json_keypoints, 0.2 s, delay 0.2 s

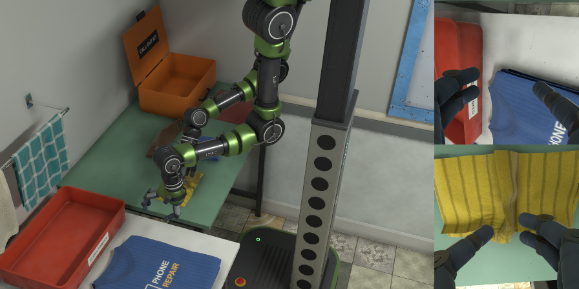R 356 208 59, 5 -1 -100, 0 -100 1, 28, tips 0 -23 146, 12 21 147, -12 22 147. L 351 471 121, 50 0 -87, -87 0 -50, 59, tips 0 39 146, 12 -37 146, -12 -38 146. Base. Camera -278 1647 1401, 27 -75 -60, -94 -34 1
{"right": {"points": [350.6, 209.0, 178.7, 356.4, 232.2, 58.7, 356.4, 184.4, 59.0], "thumb": [0.0, -23.2, 145.7], "index": [11.5, 21.5, 147.0], "middle": [-11.5, 21.8, 146.9]}, "left": {"points": [291.6, 471.7, 225.6, 316.8, 471.3, 101.8, 385.5, 471.3, 141.0], "thumb": [0.0, 38.7, 145.6], "index": [11.5, -37.4, 146.3], "middle": [-11.5, -37.7, 146.4]}, "base": [0.0, 0.0, 0.000]}

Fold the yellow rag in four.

{"right": {"points": [352.5, 204.9, 164.8, 352.4, 241.1, 44.3, 352.5, 165.8, 45.2], "thumb": [0.0, -37.2, 145.7], "index": [11.5, 35.6, 147.0], "middle": [-11.5, 35.9, 146.9]}, "left": {"points": [291.5, 471.9, 225.5, 316.4, 471.5, 101.5, 385.7, 471.5, 141.1], "thumb": [0.0, 38.2, 145.6], "index": [11.5, -37.7, 146.4], "middle": [-11.5, -38.5, 146.5]}, "base": [0.1, 0.0, 0.000]}
